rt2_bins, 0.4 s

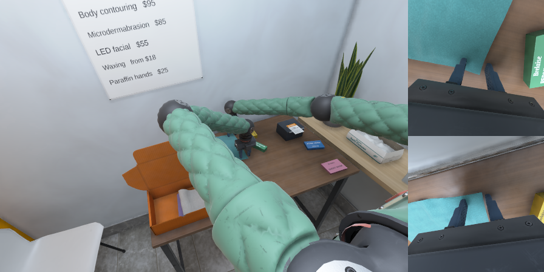R 1002 -114 13, 0 2 -100, -10 -100 -2, 39. L 792 -86 13, 0 1 -100, -10 -99 -1, 40. Base. Camera 100 354 856, 74 -22 -64, -38 -92 -12

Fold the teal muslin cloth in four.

0 127 128 126 128 128 128 165 128 128 128 128 128 128 162 128 128 128
